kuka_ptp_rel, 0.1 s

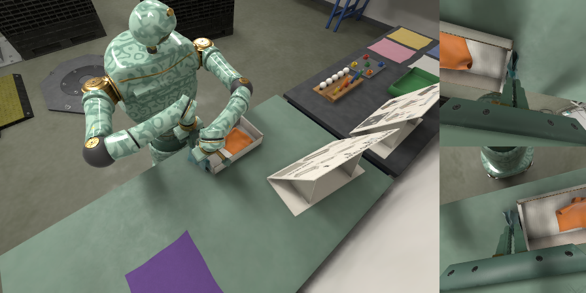R joints 110 22 -88 116 133 -111 131, 412 -40 124, 0 0 -100, 1 100 0, 8. L joints 102 0 -82 67 151 -132 -62, 494 -36 123, -33 0 -94, 1 -100 0, 4. Torso joints 215. Base. Camera 872 -249 818, -45 35 -82, 61 79 0

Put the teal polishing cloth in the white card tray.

R: PTP_REL {A1 0.06, A2 -1.74, A3 -0.64, A4 -1.28, A5 -0.23, A6 0.05, A7 0.37}
R: GRIP(8.2)
L: PTP_REL {A1 -0.72, A2 1.72, A3 0.53, A4 1.53, A5 -0.38, A6 0.34, A7 -0.56}
L: GRIP(0.0)
